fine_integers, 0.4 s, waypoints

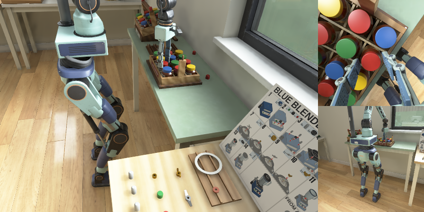R 371 -122 888, 2 -1 -100, -71 -70 0, 56. Base. Camera 53 -1123 1395, 23 76 -60, 96 -26 4
37117,-12235,88837,28971,-12101,271,5553,0,0,0

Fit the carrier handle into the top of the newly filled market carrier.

37755,-10779,94884,29791,-10123,277,5555,-5,-3,0
